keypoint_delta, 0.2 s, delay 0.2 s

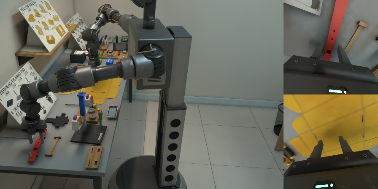R -303 904 1813, 0 100 0, 20 0 98, 53. L -501 955 1137, 0 100 0, 100 0 4, 46. Base. Camera 1002, 2 50 86, 100 -4 0

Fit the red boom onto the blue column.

R500500500 L499523501500501499500501499 B500500500
